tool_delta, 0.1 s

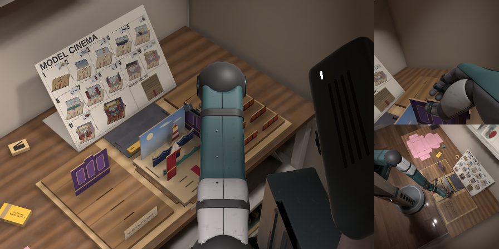R 36 1226 1216, -51 64 57, 70 -8 71, 15, tips 15 32 124, 21 61 126, 4 62 126. Base. Camera 1380, 0 73 69, 100 0 0

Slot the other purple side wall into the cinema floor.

R520501493501501500501t500499500i500501500m500501500
